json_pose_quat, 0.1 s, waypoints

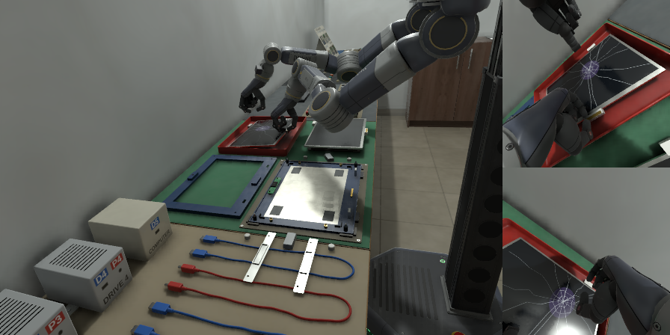R 670 -167 74, -14 3 -99, 99 0 -14, 12, tips 17 28 106, 17 66 107, 7 43 74, -10 40 66, -21 39 60. L 520 -91 23, -19 3 -98, -98 0 19, 0, tips 17 -38 107, 19 -58 108, 7 -45 63, -10 -43 56, -22 -41 51. Base. Camera 215 1047 444, 34 -84 -42, -94 -33 -10
{"right": {"position": [0.670, -0.167, 0.074], "rotation": [0.059, -0.707, -0.704, 0.040], "gripper": 0.012, "thumb": [0.017, 0.028, 0.106], "index": [0.017, 0.066, 0.107], "middle": [0.007, 0.043, 0.074], "ring": [-0.010, 0.040, 0.066], "little": [-0.021, 0.039, 0.060]}, "left": {"position": [0.520, -0.091, 0.023], "rotation": [0.058, 0.703, -0.705, -0.077], "gripper": 0.000, "thumb": [0.017, -0.038, 0.107], "index": [0.019, -0.058, 0.108], "middle": [0.007, -0.045, 0.063], "ring": [-0.010, -0.043, 0.056], "little": [-0.022, -0.041, 0.051]}, "base": [0.000, 0.000, 0.000]}

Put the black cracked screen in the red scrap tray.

{"right": {"position": [0.671, -0.167, 0.074], "thumb": [0.017, 0.027, 0.106], "middle": [0.007, 0.044, 0.074]}, "left": {"position": [0.521, -0.091, 0.006], "rotation": [0.069, 0.701, -0.704, -0.089], "thumb": [0.022, -0.068, 0.078], "index": [0.027, -0.025, 0.078], "middle": [0.007, -0.044, 0.063], "ring": [-0.010, -0.041, 0.057], "little": [-0.021, -0.041, 0.051]}}
